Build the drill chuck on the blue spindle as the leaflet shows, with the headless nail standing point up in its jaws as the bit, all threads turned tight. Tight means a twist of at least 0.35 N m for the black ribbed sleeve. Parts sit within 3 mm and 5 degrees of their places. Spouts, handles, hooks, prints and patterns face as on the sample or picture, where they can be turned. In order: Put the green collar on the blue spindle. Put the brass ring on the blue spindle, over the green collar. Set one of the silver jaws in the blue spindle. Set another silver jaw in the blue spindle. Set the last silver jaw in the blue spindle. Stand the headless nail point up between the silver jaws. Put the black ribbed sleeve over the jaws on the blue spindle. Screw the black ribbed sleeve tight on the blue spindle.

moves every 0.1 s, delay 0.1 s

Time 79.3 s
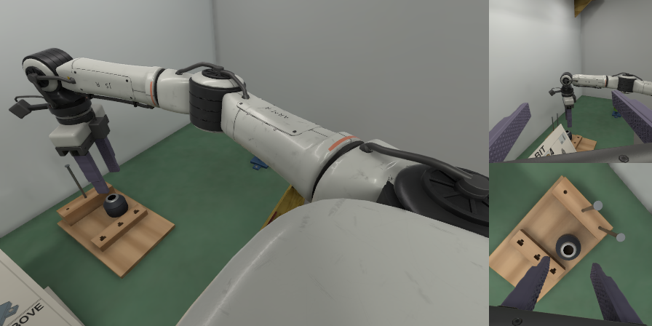C538 R414604358500600501488499599064e487541339 L412511237508507599599489493128e413577145 E442538

R497519499499496501500
R500508500
R500501501500500500500
hold
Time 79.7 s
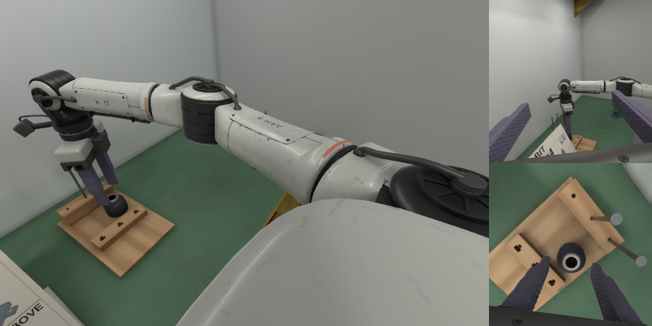C538 R414609358500600500484500599064e486543338 L412511237508507599599489492128e413577145 E442538

hold
R500500500
R500505500
R500514501
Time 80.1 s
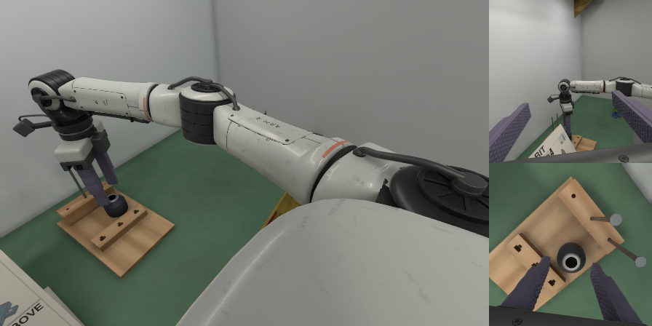C538 R413610357500600500484500599064e486544338 L412511237508507599599489492128e413577146 E442538

R500521501
R500523501
R500520500
R500516500
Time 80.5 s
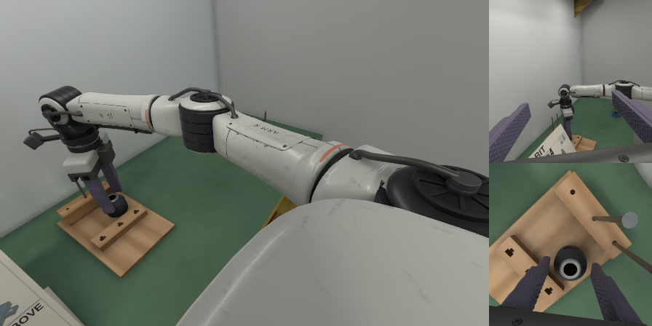C538 R414619358500600500484500599064e486548337 L412511237508507599599489492128e413577145 E442538

R499509500500500501460
R500504500500500500460
R500501500500500500460
hold
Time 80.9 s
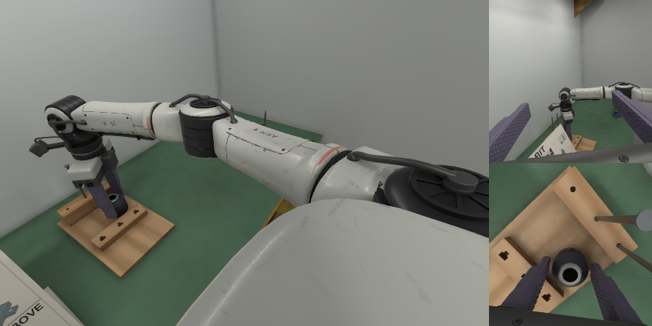C538 R413622358500600500484500599060e485549337 L412511237508507599599489492128e413577145 E442538

R500499500500500500460
R500499500500500500490
R500494500500499500490
R500484500500497500490
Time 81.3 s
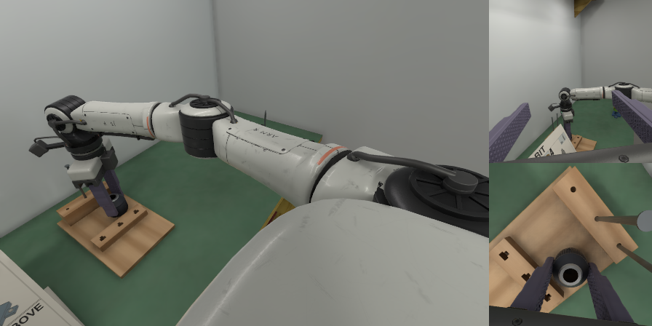C538 R414621358500600500483500599051e486549337 L412511237508507599599489492128e413577145 E442538

R503470502500494500500
R509456505500489500500
R518450510500484500500
R527450515500481500500
